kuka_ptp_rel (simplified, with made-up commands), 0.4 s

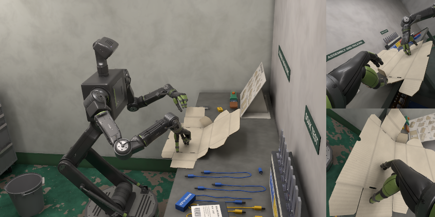R joints 44 36 -44 100 65 -78 -32, 482 -134 23, 10 -14 -99, 29 95 -11, 96, tips 15 -12 123, 24 106 124, 6 105 126, -10 40 66, -21 39 60. L joints -3 31 14 115 96 -59 -53, 435 217 106, 44 -55 -71, -45 54 -71, 44, tips 16 -18 124, 24 -77 125, 6 -77 125, -10 -40 66, -21 -39 59. Torso joints 370. Base. Camera 780 -1768 992, -21 89 -40, 98 20 -7

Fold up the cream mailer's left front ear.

R: PTP_REL {A1 0.04, A2 -0.06, A3 -0.02, A4 -0.14, A5 0.01, A6 0.01, A7 -0.06}
R: SET_middle({middle_x -0.1, middle_y 1.2, middle_z -0.8})
L: PTP_REL {A1 -7.51, A2 -6.46, A3 1.14, A4 -7.28, A5 4.19, A6 -1.45, A7 -17.97}
L: GRIP(45.1)
